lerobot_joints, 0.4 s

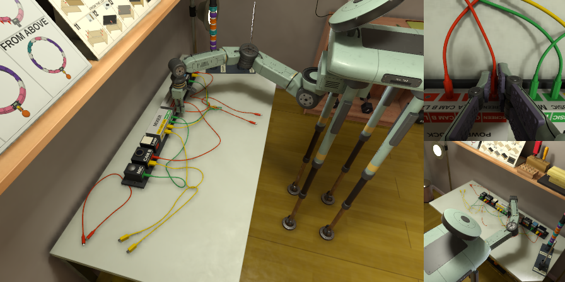R joints 21 105 -96 66 106 -91 40, 846 140 56, 1 1 -100, -9 100 1, 10. Torso joints 582. Base. Camera 353 1127 984, 21 -64 -73, -95 -31 -1
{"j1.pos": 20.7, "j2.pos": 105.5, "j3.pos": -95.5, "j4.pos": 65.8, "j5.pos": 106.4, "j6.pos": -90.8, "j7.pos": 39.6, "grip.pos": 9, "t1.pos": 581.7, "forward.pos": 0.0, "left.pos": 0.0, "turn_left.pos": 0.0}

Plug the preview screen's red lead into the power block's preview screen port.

{"j1.pos": 19.1, "j2.pos": 104.9, "j3.pos": -95.7, "j4.pos": 62.3, "j5.pos": 105.8, "j6.pos": -91.3, "j7.pos": 37.8, "grip.pos": 0, "t1.pos": 581.7, "forward.pos": 0.0, "left.pos": 0.0, "turn_left.pos": 0.0}
